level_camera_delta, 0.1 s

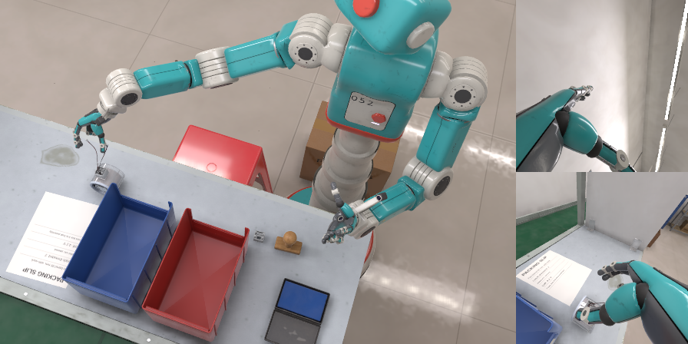R -334 1031 584, -6 79 -60, -94 15 30, 48, tips 10 2 82, 16 59 83, 4 60 83, -7 26 44, -14 26 39. L 151 855 375, -55 -78 30, 6 32 94, 63, tips 10 25 70, 14 -89 70, 3 -88 71, -8 -88 68, -20 -83 55. Camera 1228, 2 89 45, 100 -3 0

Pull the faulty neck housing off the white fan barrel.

R500520500500500500499t500501500i500500500m500500500r500500500l500500500 L501521500500500500500t500500500i500500499m500500500r500500500l500499499
